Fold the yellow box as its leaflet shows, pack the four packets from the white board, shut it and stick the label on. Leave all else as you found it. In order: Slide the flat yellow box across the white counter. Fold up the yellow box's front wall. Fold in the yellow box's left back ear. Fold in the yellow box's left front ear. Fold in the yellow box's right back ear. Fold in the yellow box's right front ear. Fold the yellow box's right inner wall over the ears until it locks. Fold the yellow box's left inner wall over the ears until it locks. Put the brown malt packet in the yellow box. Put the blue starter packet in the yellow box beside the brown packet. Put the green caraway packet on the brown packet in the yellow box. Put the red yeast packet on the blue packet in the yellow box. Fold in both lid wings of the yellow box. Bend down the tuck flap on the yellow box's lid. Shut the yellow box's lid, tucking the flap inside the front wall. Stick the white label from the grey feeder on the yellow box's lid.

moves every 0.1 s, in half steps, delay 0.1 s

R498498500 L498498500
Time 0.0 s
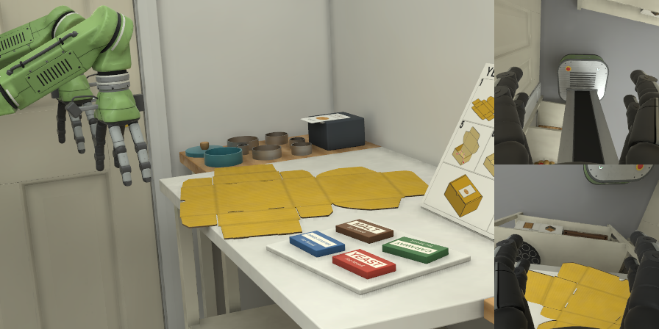C513 R438580619500600500453500588126t518426647i518574647m482574647r482426647e366542607 L402581700500600500547500412126t518574647i518426647m482426647r482574647e327533695

hold
Re504510500 Le500498500
hold
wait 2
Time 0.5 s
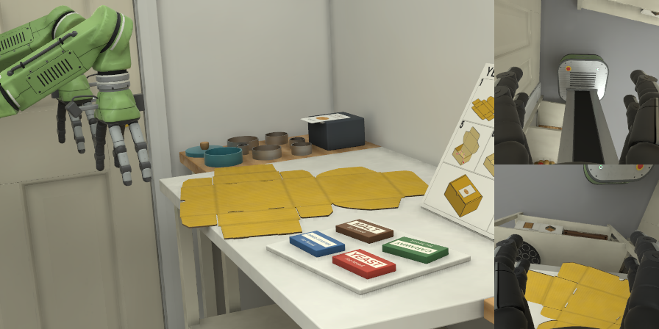C513 R438580619500600500452500588126t518426647i518574647m482574647r482426647e366543607 L402581700500600500547500412126t518574647i518426647m482426647r482574647e327533695

hold
B502498498
B509491493
B520481486
B531471479
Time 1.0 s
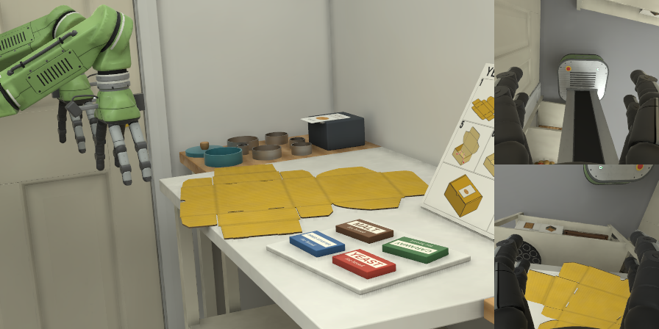C513 R439579618501600500454500589126t518426647i518574647m482574647r482426647e371543605 L404580699501600500546499411126t518574647i518426647m482426647r482574647e333533693

B539464473
B543459469
B544457468
B541460470
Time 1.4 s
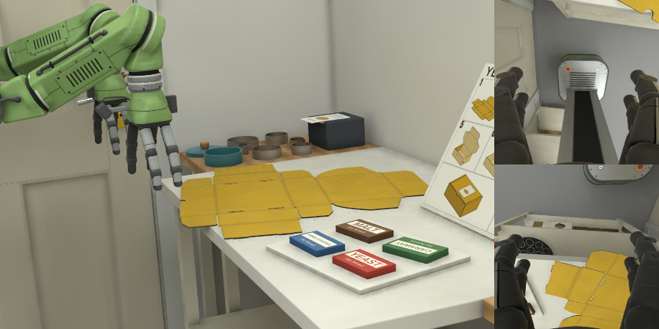C513 R460580602500600500461500592126t518426647i518574647m482574647r482426647e390543595 L432581686500600500539500408126t518574647i518426647m482426647r482574647e360533686

B535466474
B527474480
B517484488
hold
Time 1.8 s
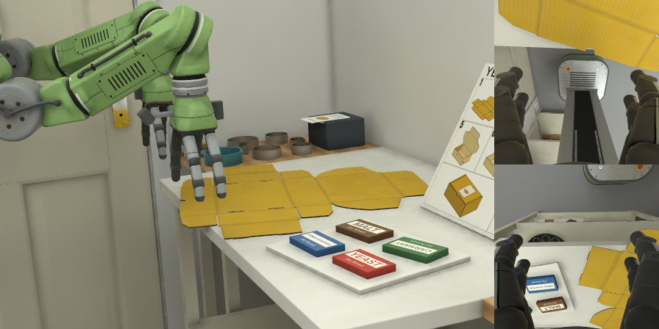C513 R476580586500600500467499595126t518426647i518574647m482574647r482426647e403543586 L454581672500600500532500405126t518574647i518426647m482426647r482574647e378533679

L492500506
hold
hold
hold
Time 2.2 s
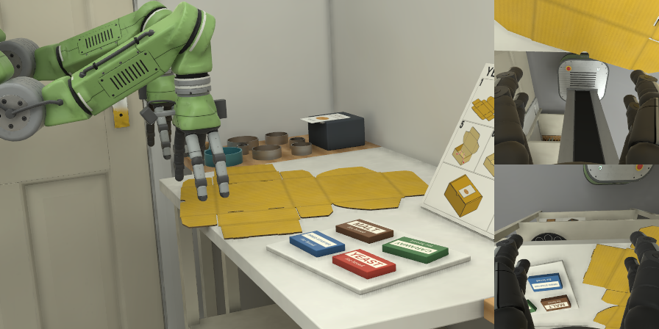C513 R475579587500600500468500595126t518426647i518574647m482574647r482426647e403543586 L453581673500600500532500405126t518574647i518426647m482426647r482574647e378533679

hold
hold
hold
hold
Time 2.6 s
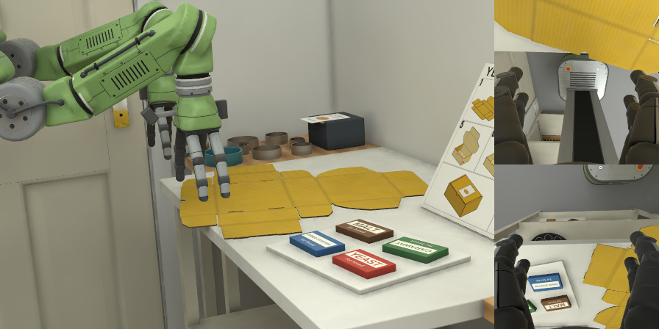C513 R476580586500600500468500595126t518426647i518574647m482574647r482426647e404543586 L454581672500600500532500405126t518574647i518426647m482426647r482574647e379533679

hold
R514500512496484498500t500504500i500496500m500496500r500504500 L519500526500484494500t500496500i500504500m500504500r500496500
R536504521492470496500t500509500i500491500m500491500r500509500e526494501 L543504547502468490500t500490500i500510500m500510500r500490500
R551506525488462494500t500512500i500489500m500489500r500511500e530488503 L557506559502458488500t500488500i500512500m500512500r500488500
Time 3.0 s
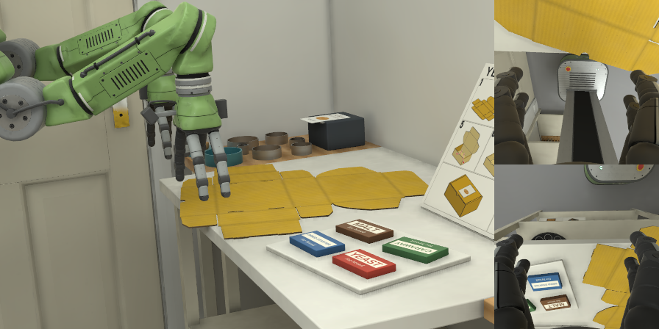C513 R478580588501600498461502592126t518429647i518571647m482571647r482429647e406543586 L457581675502600500539499408126t518571647i518429647m482429647r482571647e381534679

R551506525488460492500t500510500i500489500m500489500r500511500e526490505 L559506561504458488500t500490500i500511500m500511500r500489500
R549504527490460492500t500507500i500489500m500489500r500511500e530502507 L555504561504458486500t500493500i500511500m500511500r500489500e520508504
R545502527490460492500t500505500i500489500m500489500r500511500 L551502561504458486500t500495500i500511500m500511500r500489500
R543502525490460492500t500505500i500489500m500489500r500511500 L551502561504458486500t500495500i500511500m500511500r500489500
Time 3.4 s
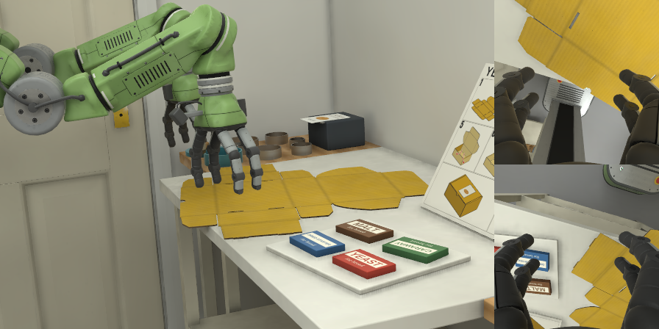C513 R489581593506599491437511577099t518442647i518556647m482556647r482444647e413542588 L469583688510599504565496424098t518558647i518444647m482444647r482556647e388536681

R543504523490462492500t500506500i500489500m500489500r500511500 L553502559504460486500t500494500i500511500m500511500r500489500
R545506523490462494500t500507500i500489500m500489500r500511500 L555504559504460486500t500493500i500511500m500511500r500489500
R547506525490462494500t500508500i500489500m500489500r500511500 L555504557502458486500t500492500i500511500m500511500r500489500
R547504525490462492500t500509500i500496500m500496500r500504500 L553504559504458486500t500491500i500505500m500505500r500495500
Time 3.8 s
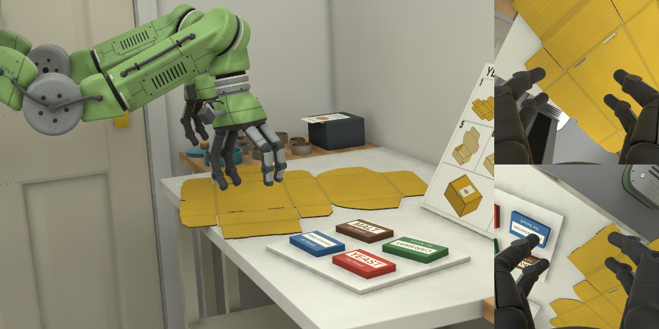C513 R499583598513598486419519555078t518449647i518543647m482543647r482457647e419543590 L481583701517598510584491447077t518550647i518457647m482457647r482543647e397538684

R545504525490460492500t500509500i500495500m500495500r500505500 L553504559504458486500t500491500i500505500m500505500r500495500
R543504523490460492500t500509500i500496500m500496500r500504500 L553504557504460486500t500491500
R543504523490462492500t500499499i500497499m500497499r500503499 L553502557504460486500t500500499i500505499m500505499r500495499
R543504523490462492500t500506499i500486498m500486498r500514498 L553502557504458486500t500491499i500518497m500518497r500482497
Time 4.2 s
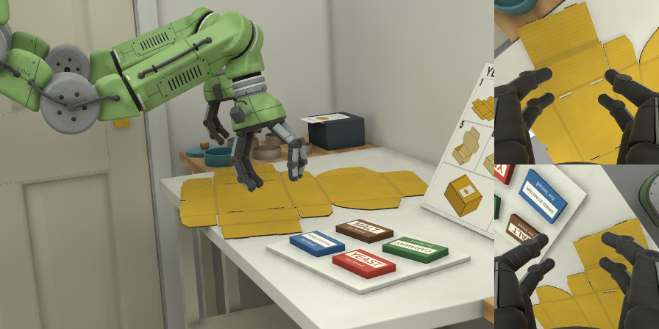C513 R508584603521596484408525531062t518460647i518538647m482538647r482462647e423543592 L492584712521596516594484470062t518540647i518463647m482463647r482537647e404538686

R545504525490462494500t500503500i500499500m500499500r500501500 L553504557504458486500t500499500i500501500m500501500r500499500
R545504523488460494500t500506499i500494499m500494499r500506499 L555504559504458486500t500488498i500510498m500510498r500490498
R547504525488460492500t500501501i500506501m500506501r500494501 L557504559504458486500t500500501i500492501m500492501r500508501
R547504525488458492500t500501500 L559502563504454486500t500501501m500493501
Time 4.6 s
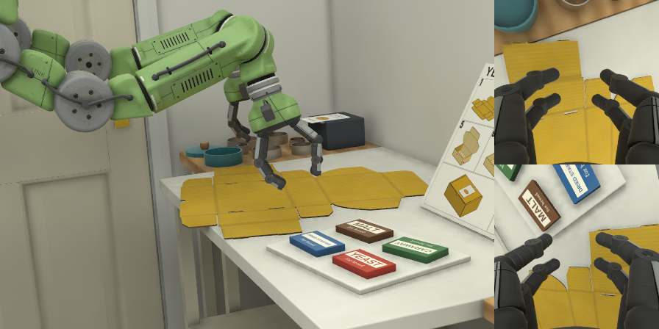C513 R520585608531594483405531498050t518464646i518531646m482531646r482469646e429543595 L505585726524594526597475503043t518532646i518473645m482473645r482527645e417535691

R547504525490456492500 L557502563504454484500t500504501
R538510519492466494500i500502500m500502500r500498500 L547508547502466488500
R528518511496482496500 L535518527502480492500
R520534506 L522534511
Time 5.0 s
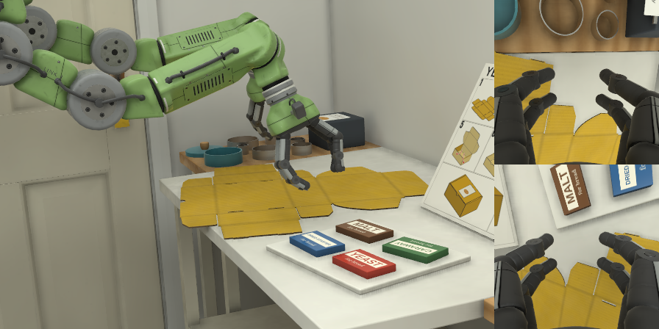C513 R529587613539591485410533471055t518465646i518536647m482536647r482464647e433543597 L517587738523591534590467529055t518535647i518465646m482465647r482535646e429530696

R514546500500498498500 L514546500
R506536498 L506534496
hold
L496500498
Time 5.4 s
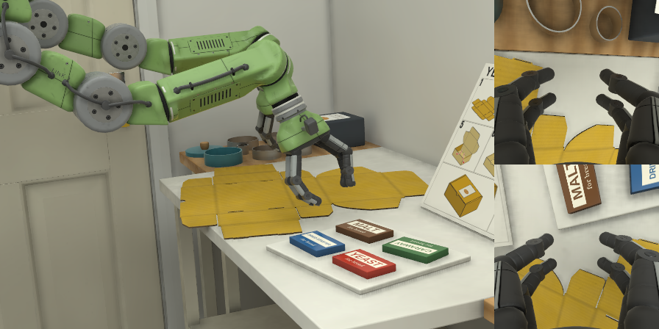C513 R532595614539591486411534469055t518465646i518536647m482536647r482464647e434545597 L520595739523591535589466531055t518536647i518465646m482465647r482535646e431530696

hold
hold
L498498500
R498498498 L498498500
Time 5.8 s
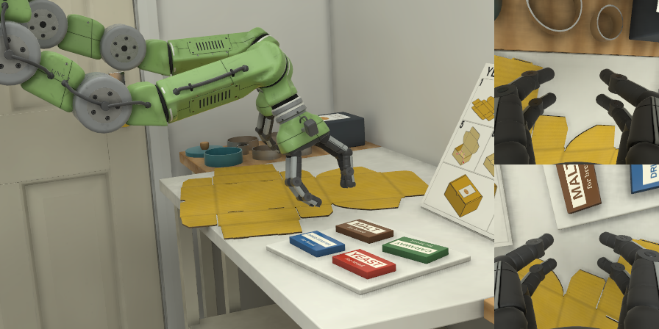C513 R532595613540591486411534469055t518465646i518536647m482536647r482464647e434545597 L520595739523591535589466530055t518536647i518465646m482465647r482535646e431530696

L498496500
hold
R496498500
hold
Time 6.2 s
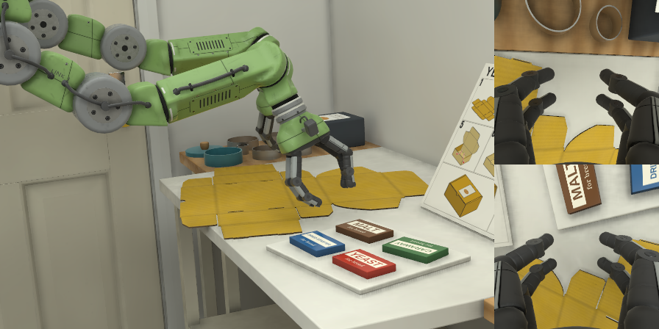C513 R532594613540591486411534469055t518465646i518536647m482536647r482464647e434545597 L520595739523591535589466530055t518536647i518465646m482465647r482535646e431530696

hold
R500520500 L498520500
R500542500502500500500 L498542500
R500544500 L500544500
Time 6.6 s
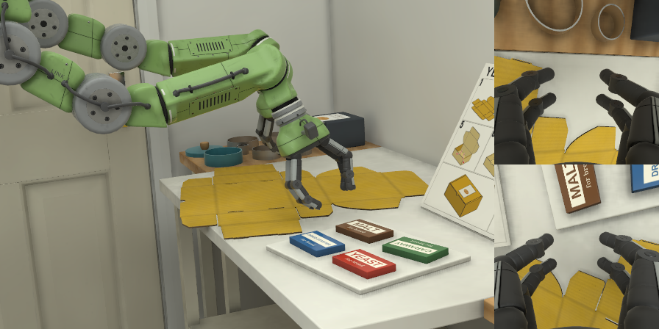C513 R532599613539591486411534470055t518465646i518536647m482536647r482464647e434546597 L520599739523591535589466530055t518536647i518465646m482465647r482535646e431530696

R500532502 L500532498500500500500
R498524500 L498522498
R496518500 L496516498
L496510500
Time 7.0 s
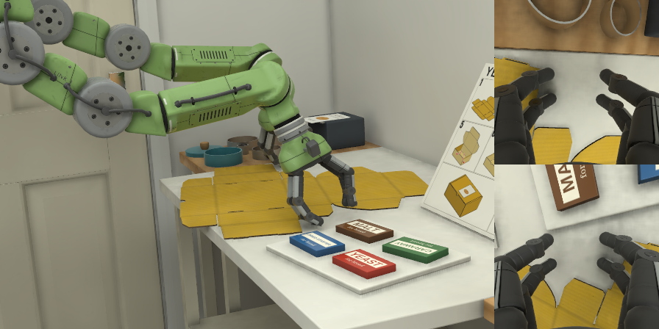C513 R532604614540591487411534470055t518465646i518536647m482534646r482464647e434547597 L520604739523591535589466530055t518536647i518465646m482466646r482535646e433530697

L496510500
L498508500m500497501
Rm500504501 Lm500496501
Rm500504501 L496508500m500495501
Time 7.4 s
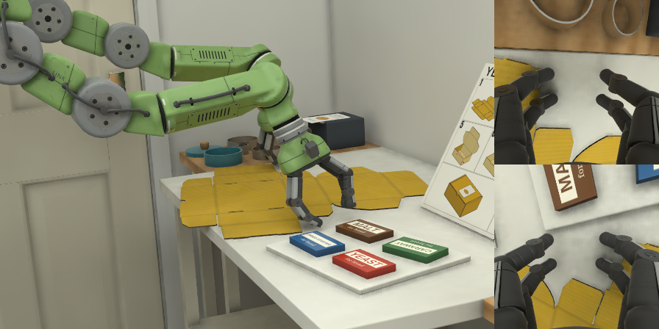C513 R532604614539591487411534470055t518465646i518536647m482533646r482464647e435547597 L520604739523591535589466530055t518536647i518465646m482467646r482535646e433529697

R498506502m500505502 L478506498m500495502
R494506502 L458506497
R492504504m500505502 L442504497m500493502
R490504504 L436502497m500490502
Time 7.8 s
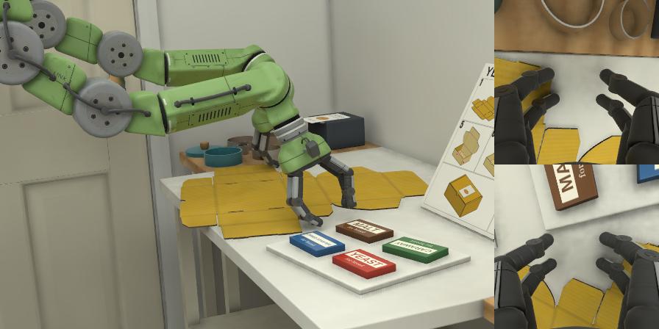C513 R532604614539591487411534470055t518465646i518536647m482533646r482464647e434547597 L514604738523591535589466530055t518536647i518465646m482469646r482535646e425536695

R490504506m500507502 L434502495m500489502
R492504506 L434504495m500489501
R494504508m500508501 L430504494m500489501
R496504508m500508501 L428506492m500489501
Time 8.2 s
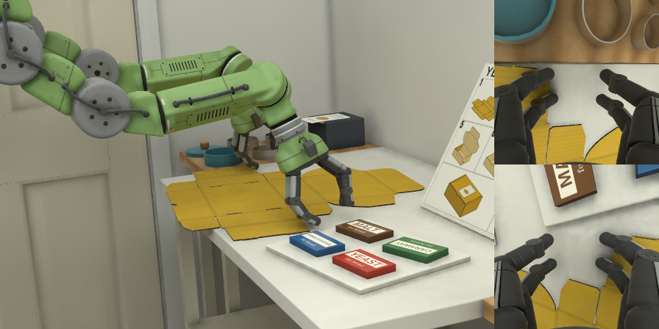C513 R531604615540591487411534470055t518465646i518536647m482534647r482464647e434547597 L501604737524591535589465530055t518536647i518465646m482467647r482535646e412543692

R496506508m500508501 L434506491m500489501
R496506508m500508501 L446506491
R490506504m500508501 L460506493m500488501
R484506498 L474506495
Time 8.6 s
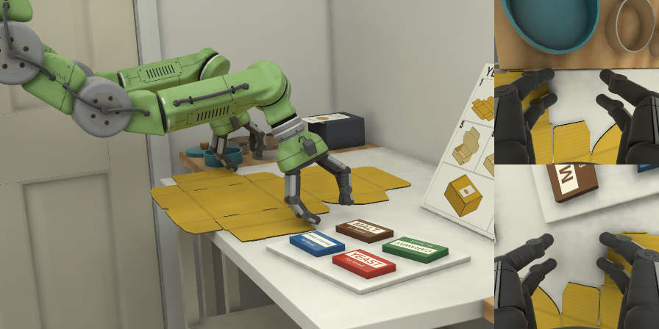C513 R531604616540591487411534470055t518465646i518536647m482535647r482464647e434547598 L491604736524591535589465530055t518536647i518465646m482466647r482535646e404547690

R484506496m500509501 L484506496
Lm500488500
hold
Rm500511501 Lm500487500
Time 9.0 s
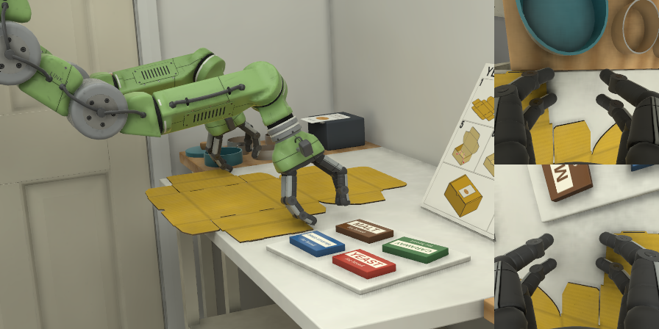C513 R530604616540591487411535470055t518465646i518536647m482534647r482464647e432547597 L489604735523591535589465530055t518536647i518465646m482465646r482535646e401548689

Lm500488501
R494498500t500502500i500497500m500502501r500503500 L496498498t500503500i500497500m500486501r500503500
R492466500t500505500i500495500m500496500r500505500 L496464498t500508500i500491500m500479500r500509500
R482432500502500498500i500495500m500495500r500505500 L496428496498498502500t500513500i500486500m500473498r500514500
R442428507506498496500t500505501i500495500r500505500 L502422492484490500500t500516500i500483500m500482498r500517500
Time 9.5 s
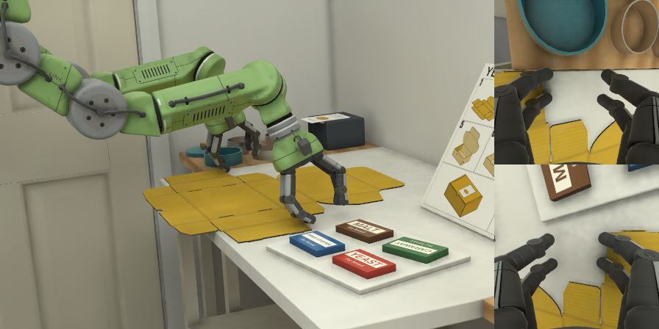C513 R529599616540591487411535470049t518468646i518533647m482533647r482467647e431546597 L489599735523591535589466531066t518541647i518460647m482450647r482540647e401546689

R394452514512496494500t500502500i500496499m500497499r500504499 L506444482468482501500t500517500i500482500m500492500r500518500
R348472523518494492500t500507499i500489498m500490498r500511498 L511460474452474503500t500517500i500482500m500494501r500518500
R321480530522492490500t500503499i500497499m500497499r500503499 L517468468440466503500t500517500i500482500m500491501r500518500
R317488536522490488500t500500501i500501501m500501501r500499501 L517472468436464503500t500513500i500486500m500490501r500514500
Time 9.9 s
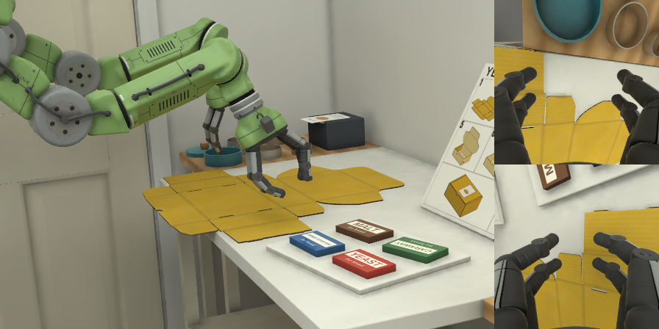C513 R505590620545589497414543471035t518474646i518525646m482525646r482475646e404550587 L491588730518598513583478551110t518563647i518437647m482434646r482563647e410539695

R329498542522492486500t500498501 L515478470442468503500
R347512545520494484500 L510486482462482501500t500503499m500498500
R363524547518494482500i500501500
R373532549518492480500
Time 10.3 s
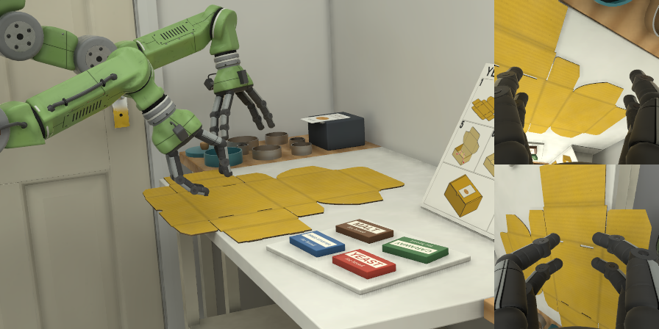C513 R475589629554584510421555473039t518473647i518527647m482528647r482472647e386548569 L493585725516597483572500569126t518573647i518426647m482426647r482574647e415535701

R381542549517492478500
R399552546516494480500
R451554533510496488500 L500500498
R498552522t500504500i500496500m500496500r500504500
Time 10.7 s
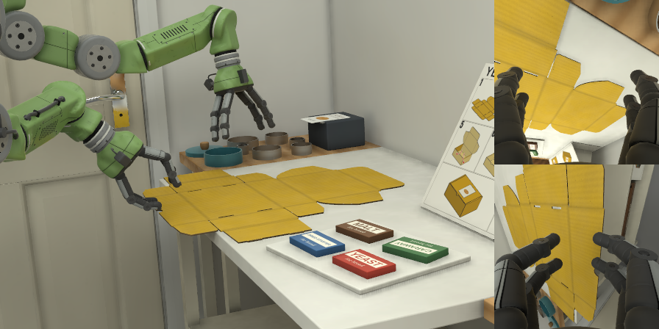C513 R450599640567571522433570477039t518473647i518528647m482528647r482472647e399548550 L494585724517597483572500569126t518574646i518426647m482426647r482574647e415535701

R526546515t500503499i500497499m500496499r500504499
R534538515t500508498i500490498m500489497r500511497
R530528511t500501500i500499500m500499500r500501500
R522518507t500504499i500495499m500495499r500505499
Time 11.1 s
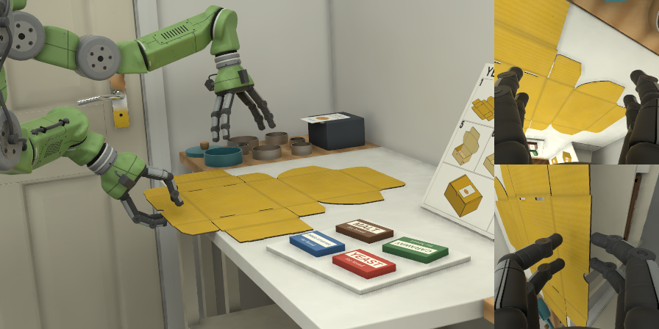C513 R455607643567571523433571477031t518477646i518524646m482523646r482477646e396550554 L494585724517597482572500569126t518574646i518426647m482426647r482574647e415535701

R510510502t500506498i500492498m500492498r500508498
Rt500508498i500490497m500489497r500510497
Rt500499502i500501502m500501502r500499502
R498498498500500498500t500500503i500501503m500500503r500499503
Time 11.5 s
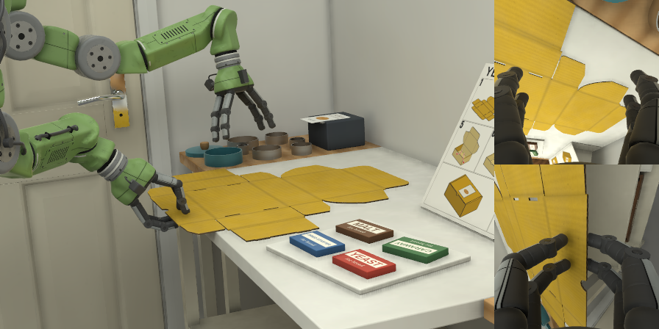C513 R458610644567571523433570477016t518484644i518515644m482515644r482486644e395551557 L494585724517597483572500569126t518574646i518426647m482426647r482574647e415535701

Rt500501501i500500502m500500502r500500502
Rt500505500i500496500m500496500r500504500
Rt500506500i500495500m500495500r500505500 L498498500
Ri500495500m500495500r500504500
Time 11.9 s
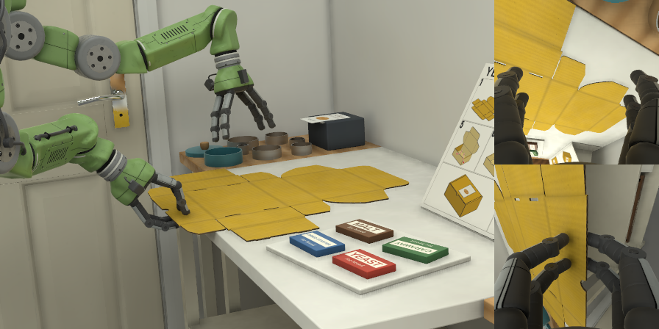C513 R458610644567571523433571477013t518486647i518515646m482514646r482486646e395551557 L494585724517597483572500569126t518574646i518426647m482426647r482574647e415535701

Rt500505500i500495500m500495500r500504500
Rt500500499i500498500m500499500r500501500
Rt500506498i500492497m500492497r500508497
Rt500511495i500485493m500484493r500515493
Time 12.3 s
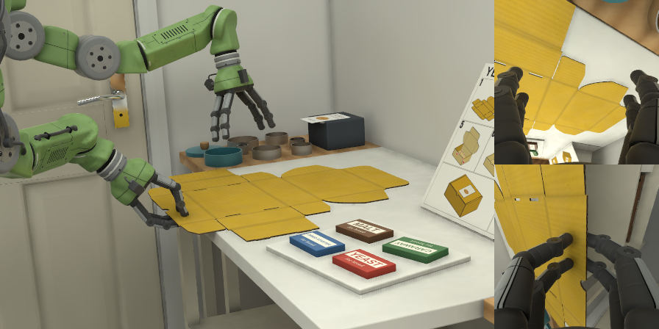C513 R458610644567570523433571477007t518489646i518512647m482512647r482488647e395551557 L494585724517597483572500569126t518574646i518426647m482426647r482574647e415535701

Rt500514494i500480490m500479490r500521490
Rt500512494i500482491m500481490r500521490
Rr500519491
R498502498500500502500t500510495
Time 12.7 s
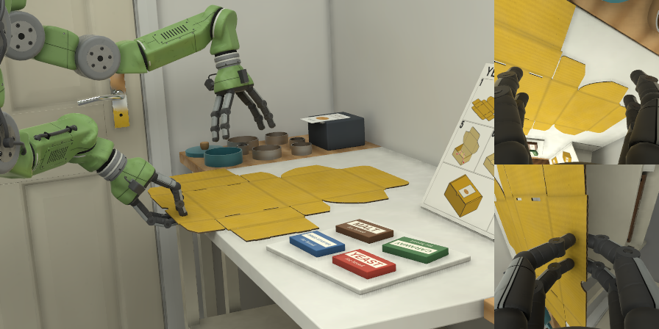C513 R458609644568570523434572477002t518492645i518510646m482509646r482489646e395551556 L494585724517597483572500569126t518574646i518426647m482426647r482574647e415535701

hold
Rr500519491
R490502496 L498500492
R468492491498500504500 L499508468500498500500
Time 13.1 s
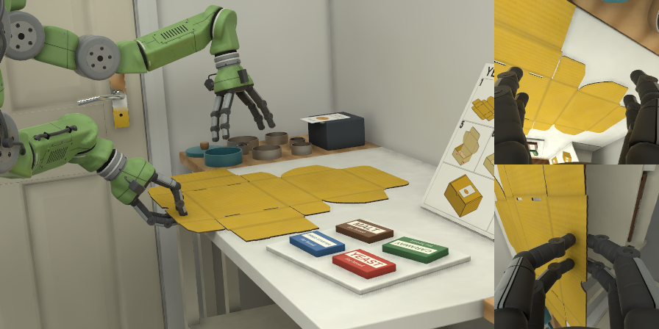C513 R458609644568570524434572478002t518492645i518510646m482509646r482489646e395551556 L494585724517597483572500569126t518574646i518426647m482426647r482574647e415535701

R444482481 L501516444
R431474476498500506500 L501524436
R429466476498500508500 L503528444
R434458480496500510500 L503542462
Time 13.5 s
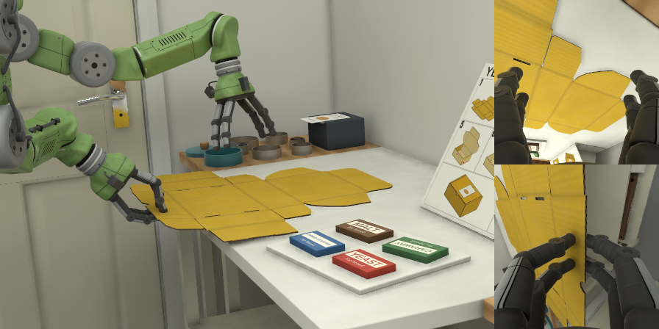C513 R445604640566572523432569477001t518492645i518509645m482509646r482491646e403548549 L494590712517597483572500570126t518574646i518426647m482426647r482574647e412539696

R442452483496500512500 L504554480
R450448487494502512500 L500562492
R460448491494502512500 L500558496
R476456495496500510500 L498544498
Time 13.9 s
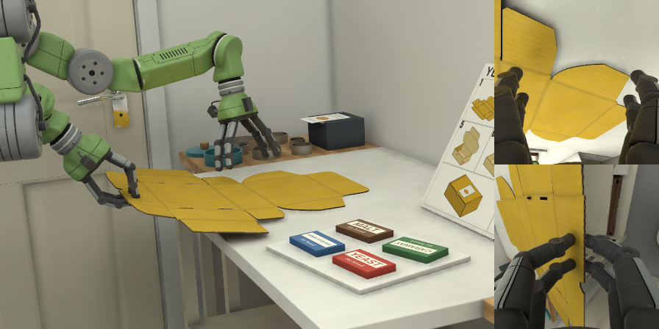C513 R435594637560577520427563475000t518492645i518508645m482508645r482491646e410544548 L495602709516597483572500570126t518574646i518426647m482426647r482574647e412542694

R494466498498500506500 L498530498
R504474500 L498518500
R510474504498500504500 L498514500i500501500
R520460508498500506500i500486493m500484492 L496512500
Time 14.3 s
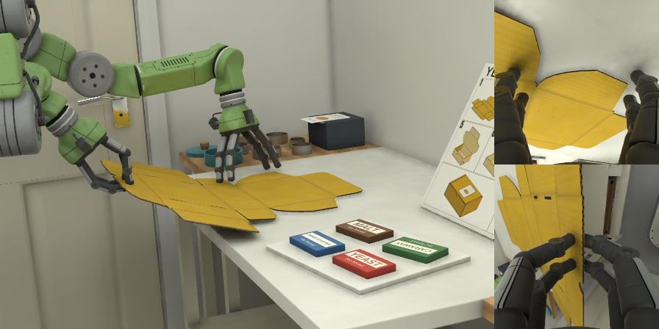C513 R435588637557580520425561474000t518492645i518508645m482508645r482492645e407543548 L495606709516597482572501570126t518574646i518423646m482426647r482574647e413543694

R532442513498500506500 Li500504501
R548428519498500510500 Li500505501
R561420525496500512500 Li500505502
R569424528494500516500i500488495 Li500505502
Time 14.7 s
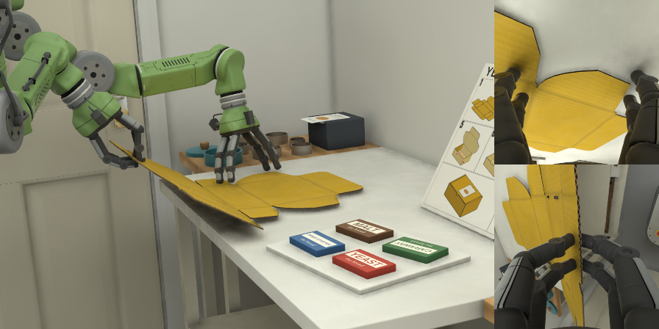C513 R444575639552584518421555473000t518492645i518507644m482507645r482493645e397543556 L495607709516597482572501570126t518574646i518424645m482426647r482574647e413543695

R575432530494500518500
R581444530492502520500 Li500505502
R585452532493502522500t500511495i500490496m500486494
R589462532493500524500 Li500505502
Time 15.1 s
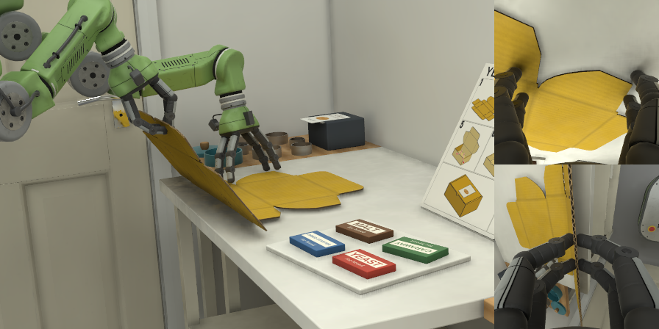C513 R460563645538591513413541471000t518492645i518506643m482507644r482493645e399540579 L495607709516597482572501570126t518574646i518425646m482426647r482574647e413543695

R591470534493500526500
R593480534491500526500 Li500505502
R593488534491500526500
R593500534491500528500 Li500504502
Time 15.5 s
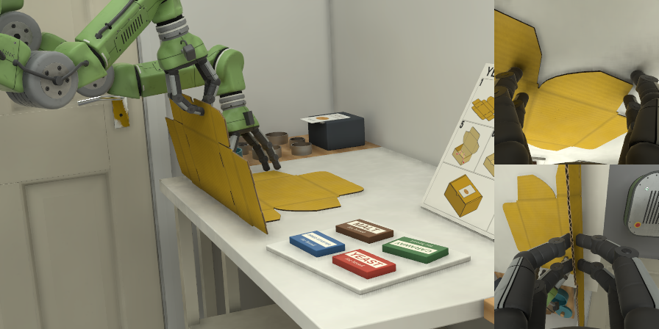C513 R479558652520598507407521468000t518492646i518505643m482506644r482493645e417530599 L495607709516597482572501570126t518574646i518426646m482426647r482574647e413543694

R585508530491500528500i500492497m500488495r500516491
R552510517494500518500
Li500505503
R498506496
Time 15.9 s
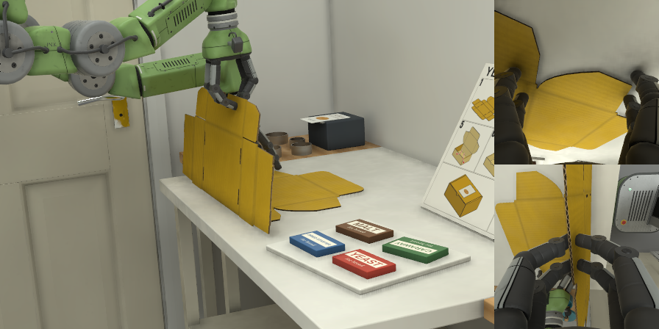C513 R491558656506600503406506467000t518492646i518505643m482506643r482492645e430522608 L495607710516597482572501570126t518574646i518424646m482426647r482574647e412543694

Li500507503
Rt500512494i500493498m500489496r500517490 Li500507502
hold
L500502502
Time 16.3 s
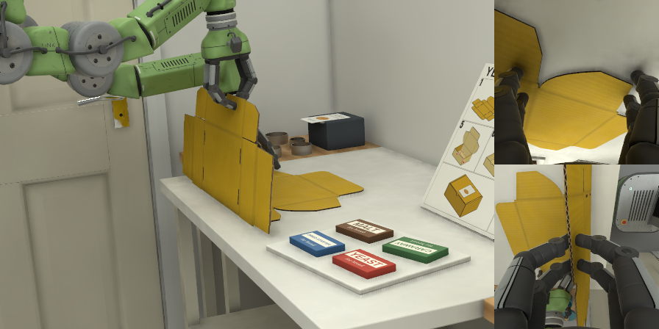C513 R490558656507600503406507467000t518492646i518505643m482506644r482493645e430523608 L495607709516597482572501570126t518574646i518426647m482426647r482574647e412543694

L506490510502498498500
L511474524502496498500
L507460546i500502501
L498456568i500497499
